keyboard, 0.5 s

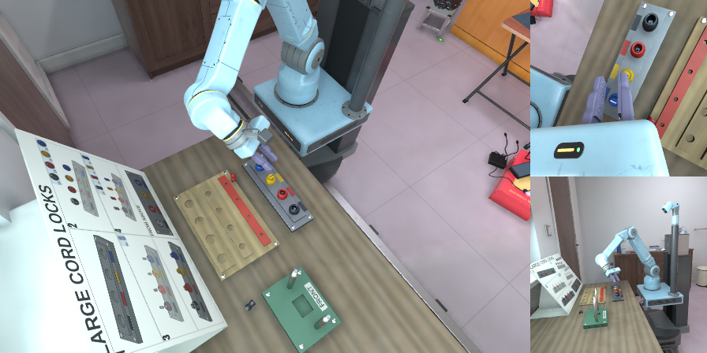R 29 623 426, 68 68 -29, -40 1 -92, 18. Base. Camera 695, 3 85 53, 100 -4 0

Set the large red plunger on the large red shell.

> a21 r4 w7 i1 q34 j15
